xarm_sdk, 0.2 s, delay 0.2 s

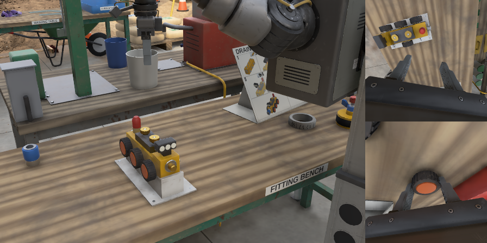R 261 -671 839, -22 36 -91, -86 -51 1, 55. L 452 308 1153, 0 0 -100, 77 -64 0, 63. Base. Camera -398 968 1448, 66 -62 -42, -69 -73 -1
right.set_servo_cartesian([260.5, -670.9, 839.3, 179.7, 25.1, -59.7])
right.set_gripper_position(422)
left.set_servo_cartesian([451.7, 308.0, 1152.9, 180.0, -0.3, 50.5])
left.set_gripper_position(487)
base.move(0.0, 0.0, 0.0)

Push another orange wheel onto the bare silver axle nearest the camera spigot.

right.set_servo_cartesian([262.3, -665.2, 863.7, 180.4, 25.7, -58.6])
right.set_gripper_position(345)
left.set_servo_cartesian([451.6, 308.3, 1152.9, 180.0, -0.3, 50.5])
